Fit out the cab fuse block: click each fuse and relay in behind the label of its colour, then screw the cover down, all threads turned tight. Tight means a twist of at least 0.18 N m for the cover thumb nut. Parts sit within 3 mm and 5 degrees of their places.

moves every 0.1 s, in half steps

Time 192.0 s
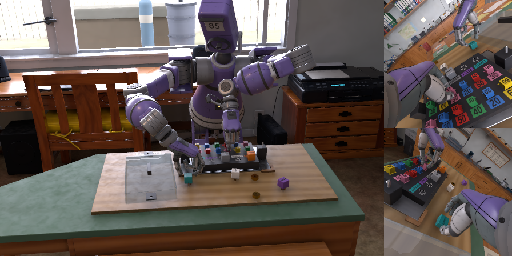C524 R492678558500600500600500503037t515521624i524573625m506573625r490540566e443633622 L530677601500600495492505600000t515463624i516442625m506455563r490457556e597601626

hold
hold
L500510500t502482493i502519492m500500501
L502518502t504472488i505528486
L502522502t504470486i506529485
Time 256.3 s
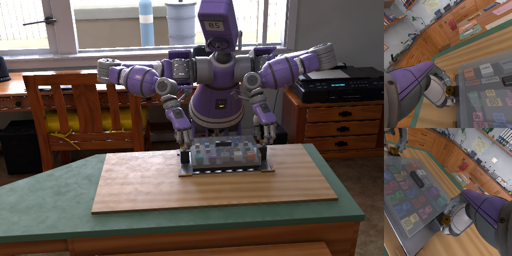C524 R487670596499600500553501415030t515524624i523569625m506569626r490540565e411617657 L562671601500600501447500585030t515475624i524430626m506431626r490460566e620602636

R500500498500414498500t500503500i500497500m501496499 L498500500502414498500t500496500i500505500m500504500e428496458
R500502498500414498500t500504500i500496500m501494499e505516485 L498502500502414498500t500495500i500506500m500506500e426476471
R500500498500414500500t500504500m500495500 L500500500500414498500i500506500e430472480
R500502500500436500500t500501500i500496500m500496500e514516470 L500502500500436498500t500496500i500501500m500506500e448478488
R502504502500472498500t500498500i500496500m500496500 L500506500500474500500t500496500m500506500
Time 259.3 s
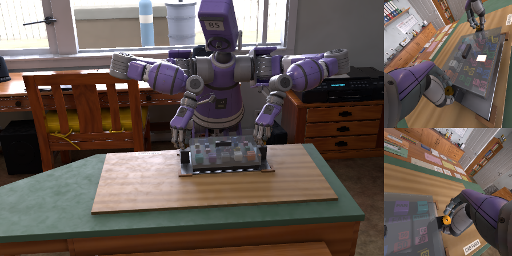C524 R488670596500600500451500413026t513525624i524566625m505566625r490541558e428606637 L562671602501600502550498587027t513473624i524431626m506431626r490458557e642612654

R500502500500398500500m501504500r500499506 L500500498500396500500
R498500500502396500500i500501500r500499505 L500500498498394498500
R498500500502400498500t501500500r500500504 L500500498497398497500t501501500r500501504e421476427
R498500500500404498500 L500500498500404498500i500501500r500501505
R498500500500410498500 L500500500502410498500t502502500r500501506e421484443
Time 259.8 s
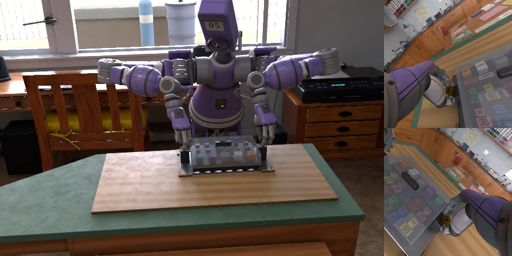C524 R487670596499600501533501406031t515524624i524569625m506570625r490540565e412617656 L562671601500600500467500595029t513474624i524430626m506431625r490459559e625607638

R500500498502414498500 L500500502502412498500r500501505e421478453
R500500498502416498500t500504500i500495500m500495500 L498502500502412498500t501496501i500506500m501504501r500501505e419460466
R500500498500414498500 L498502500502412498500t500496500m501504500r500500503e419454476
R500500500500416498500t500504500i500495500m500495500e512524469 L500498500500416498500t500495500i500506500m500505500e432460486
R502502500500442498500t500499500i500495500m500495500 L500502500500444498500t500495500i500501500m500506500
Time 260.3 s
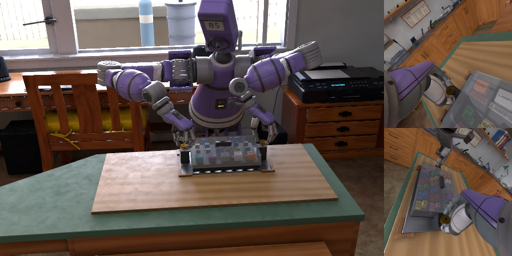C524 R487670596500600500594500465023t515527624i524564625m506565625r490541566e412620654 L562671602500600501406500533022t515471624i524435626m507435625r490460566e605598630

R500508502i500495500m500495500 L500506500500478500500
Ri500500499m500495500 Lt501500500i499502499m500501500
R500504502500502502500i500501499m500495500 L500502500500504500500t501495498i499507498m500502498r500500499
R498502500500530502500t500504499i499496499m500499499 L500502500500530500500t502489496i499508498m499504497r500500497e512488510
R498502500500566500500t501509498i499493499m500497498r500500498 L500502500500566502500t502486496i499508498m500505497
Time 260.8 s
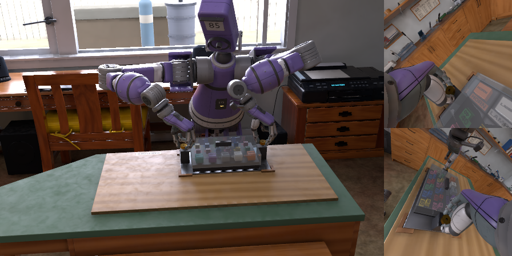C524 R488671595500600501595500468021t515526624i524563625m506560626r490541566e413621653 L562672601500600501405500532018t515470624i524436625m506438625r490460565e604597630

R498500502498586500500t501514497i499491499m500494497r500500497 L498500500500586502500t501490498i499506499m500503499r500500497e558504524
R500500502500590500500t502513497i499492498 L498498500500590500500i499507498r500500497
R500500500500588500500m499493497r500500497 L498500500500588500500t501490497i499509498m500504499r500500497
R500500500500592500500t504512497r500500497 L498500500500590502500t501488496i499510497m500506498r500500497
R502498502498596500500e525474456 L498500500500594502500r500500497e581518556
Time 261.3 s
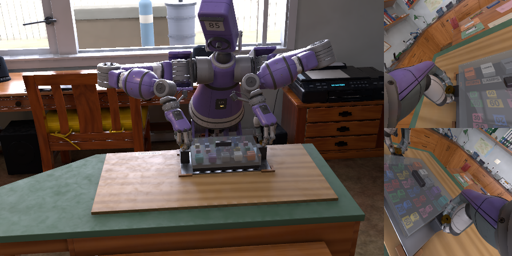C524 R487672596500600501541501409018t513528624i524561625m506560625r490541561e412620656 L562672601501600501459499591017t514468624i524436626m506438625r490460560e622600639

R502498502498602500500r500501497 L496500501500600502500i498510497
R502498500498608500500 L497500503502606502500r500499498e586548568
R502498500498604500500 L497500503503602503500r500499498
R502498500498596502500t505513497r500501498e575470421 L497500505503596503500
R502498500500586502500 L497500505503586503500
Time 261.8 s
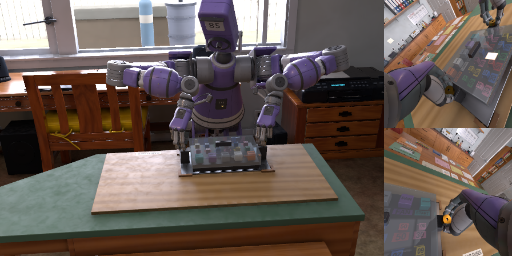C524 R487672596501600501450501413018t513528624i524560625m506560625r490542558e426613636 L562672601502600501550498587017t513469624i524436626m506437625r490459557e640609654

R504498499498580502500e570466446 L497500505503580503500t504488497r500499499
R504498499498580500500e573454458 L497500505501578504500
R504496499498576500500t504510498i499494498m500495498r500501499e565454470 L497500505501574504500t504490498i499507498m500506498e501544487
R504494499498550500500t502504499i500498499m500498499r500500499 L497496505502548502500t501496499i500502499m500502499
R503492497500514500500t500499500i500500499m500500499r500500501 L497494507504514501500t500500499i500499500m500499500r500501501
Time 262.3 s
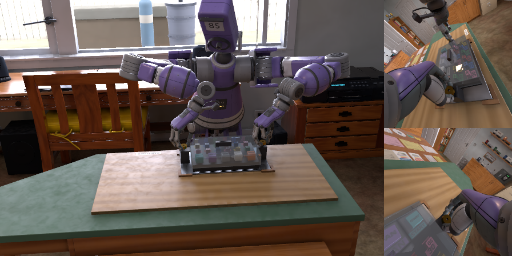C524 R487672596500600500408500461018t513528624i524561626m506561626r490543556e442604627 L562672601501600500592500539018t513470624i524436626m506438625r490458556e642616654

R502492498500472500500t500498500i500501500m500500499r500499501e486486513 L497494507504472499500t500501499i500498500m500498500
R502494498498438500500t500498500i500501500m500501499 L499496504502436500500t500501500i500497500m500498500
R502496502498422500500t500498500i500502500m500501500 L499498504502420500500t500501500i500497500m500498500e501490506
R500498500500414500500t501496500i500505500m500505500r500500501 L498500502502412500500t500504500i500495500m500496499r500500501e498508492
R500500500502412498500t501498500i500506500m500506500r500499504e424536557 L500500498500410500500t502503500i500496500r500501505
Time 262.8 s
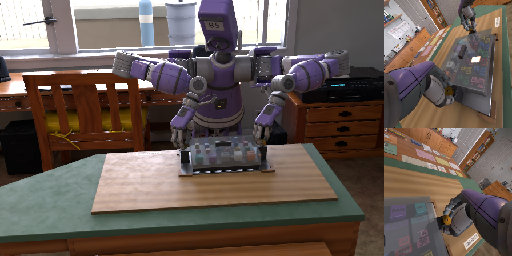C524 R487670596500600500441500419025t513525624i524564625m506565625r490542557e432604635 L562671602501600502559498581026t512472624i524433625m507431626r490459557e642614655

R500502500502404498500t502500500r500499505 L502500498498404500500t502503501r500501506
R498502500500396498500r500499506 L500500498498394498500r500501506
R498500500500398498500m501500500r500499505 L498500498500396498500t501501500r500500504
R498500500500400500500 L500500498500398498500i500501500m500501500r500500503
R498502500500406500500 L500500500500404498500t501500500e417484434
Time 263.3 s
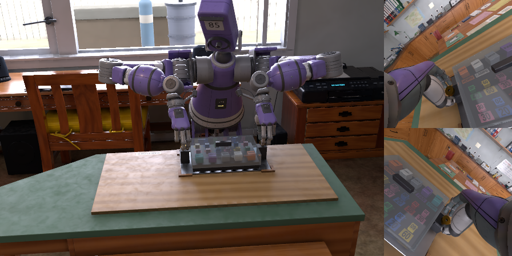C524 R487670596499600501529501404030t515524624i524569625m506569625r490540565e413616654 L562671602499600501471499596031t514475624i524430625m506430625r490460565e628611640

R498502500502410498500r500500501 L500500500502410498500e415472446
R500500500501414496500i499499500m500499500 L500502500502414498500i500501500e418454462
R500498498500414498500t500504500i500495500m500495500 L500500500502414498500t500495500i500505500m500504500e417444473
R500500498500416498500i500495500e510514478 L500500500502414498500i500505500e421446482
R500500500500424498500i500495500m500495500 L500500500500424498500t500495500i500506500m500504500e437472485
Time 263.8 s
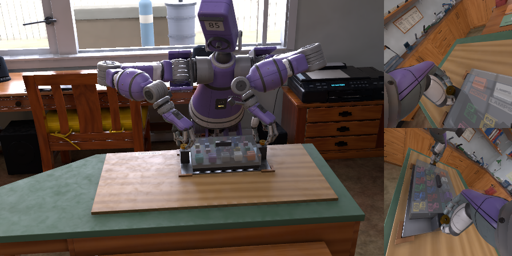C524 R487670596500600500590500456024t515527624i524565625m507565625r490540566e412620655 L562671602500600501410499543023t515472624i524434626m506434625r490460566e607599630

R500504500500452500500t500498500i500495500m500495500 L500504500500454498500t500496500i500500499m500504500
R502506500i500495500m500495500 L500506500t500499500m500504500
Ri499500500m500495500 Li499502500m500500501
R498504502500500500500m500498500 Lt501494498i499505499m500501499
R498502500t501505500i499496499m500498499r500500499 L500502500t501489497i499507499m500503498r500500497
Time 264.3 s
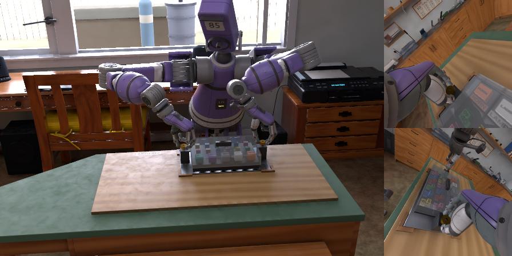C524 R488671596500600500597500476022t515525624i523563626m507560626r490540566e413620652 L562672602501600501403500524020t515471624i524435626m506436625r490460566e603599629

Rt501511498i500492498m499496497r500500497 Lt501492498i499505499m500503499
Rt501514497i499491498m499493497 Lt501492498i499505499m500502499r500500497
Rr500500497 Lt502491498i499506499m500503499r500500497
R500500500500508500500t501513497i498491498m500493498r500500497 L500502500500508500500t502490497
R498500500500540500500i499490497 L500502500500540500500r500500497
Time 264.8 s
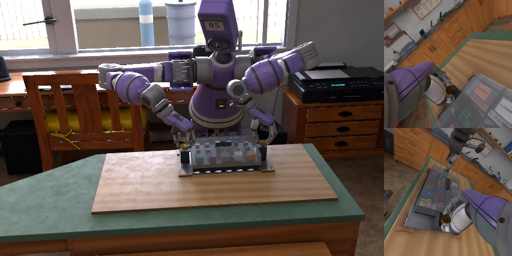C524 R488671596500600500596500474018t514528624i523561626m506560625r490540562e413620653 L562672602501600501403500526018t515470624i524436626m507437625r490460561e603599629

R498502500500574500500t502513497i499491497r500500497 L500500500500572502500t502489497i499507498r500499497e539488522
R498502500500586502500r500501497 L500500500500586502500t501488497i499508498m499503499
R500502502500588502500 L500500498500588502500t501487496i499509497m499504498r500499498
R500502502500588500500r500501498 L498500498500588502500r500499498e568504541
R500500502498592500500e513504473 L498500500500590502500
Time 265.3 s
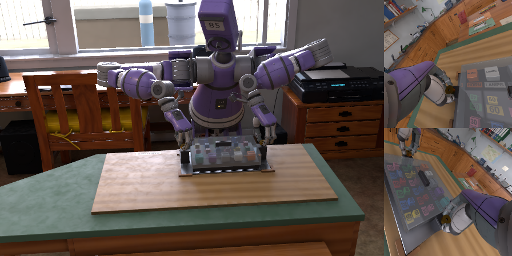C524 R487671596500600501553501415017t513528624i524560626m506560625r490541558e411620657 L562672601500600501448499585017t515469624i524436626m505437624r490458557e618598637

R500500500498596500500t504513496r500501498 L498500500500594502500t501488497r500499499e587534555
R502500500500600500500 L498500500500600502500
R502500502500608500500 L498500502500608502500
R502500502498602500500e572466415 L498502502500602502500
R502500502498594502500t505514497r500501500 L497502503502592502500
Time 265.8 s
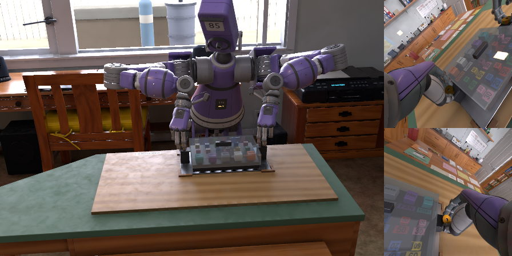C524 R487671596501600500463501407017t513528624i524560625m506560625r490542556e423616639 L562672601501600501538499593017t513468624i524436625m505437624r490457556e639607653

R504498501500586502500e572464436 L497500503502584502500
R504500499502582502500e577454447 L497500503503580503500
R504500499500580502500e573442460 L497500503501578504500e510540498
R504498499498570502500t504510498i499494498m500495498e564446474 L497500503501570504500t503491498i499506499m501504499e505556483
R504496499498542500500t501503499i500498499m500498499 L498496500503542503500t501497500i500501500m500501500
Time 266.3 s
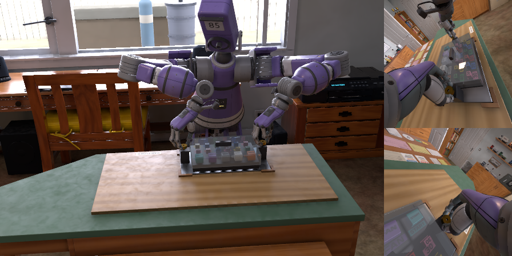C524 R487671596500600500410500457018t513528624i524560626m506560626r490543556e441604627 L562672601501600499590499544018t513469624i524436625m505437624r490457556e643615655

R502494500500506500500t500499500i500501500m500501500 L498494500502506502500t500500499i500499500m500499500
R502496500500464500500t500498500i500501500e481494514 L498496500500464500500t499501500i500498500m499498500
R502496500500434500500t501498500i500502500m500501500 L500498500500432500500i500497500m500497500
R500498502500420500500t501497500i500502500m500502500e442502543 L498500502502418500500t500501500i500497500m500497500e503488503
R500500502500414498500t501495500i499507499m500507499r500499502 L498500502502416500500t501503500i500497500m500497500
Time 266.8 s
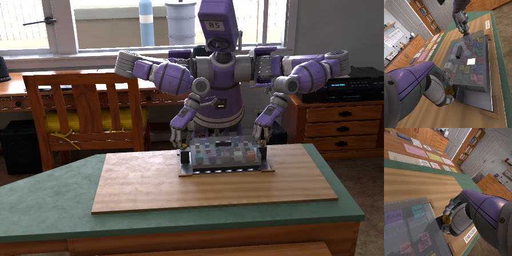C524 R487671596500600500431500428024t513525624i524564626m506563626r490543556e434603633 L562671601501600501569499573023t512471624i524433626m505433625r490457556e643614656

R500500500502412498500t501498500m500508499r500499505e423542559 L500500498500412500500m500498500
R500500500502404500500t501501500i500505500r500499505 L499500496498400500500i500498500
R498502500500394500500t501502500m500502500r500499505 L498500498498392500500t501502500r500502505
R498502500500398498500m500499500r500499505 L498500500500396500500t502501500m501500500r500501505e427476427
R498500500500404498500i500499500r500498504 L500500500500402500500t502501500r500501505
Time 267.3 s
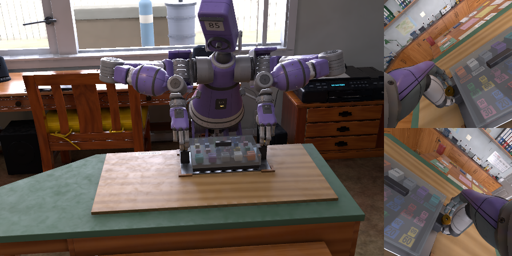C524 R487671596500600501515501401031t514524624i524570625m506570625r490541563e415614651 L562671601499600500485500599029t514475624i524431626m505431625r490459560e631609643

R498500500500406500500e472518549 L502500498500406498500m501499500r500501505
R500502498502412500500 L500500500502412498500r500501505e419480448
R500500498502414498500t501501500i500498500m500498500r500500501e493516508 L500502500502412498500t500498500i500503500m500501500e416460461
R500500498502416498500t501504500i500495500m500495500 L500502500502414500500t500495500i500506500m500504500e421452474
R500500500500414498500e509518476 L500500500502414500500e427454483
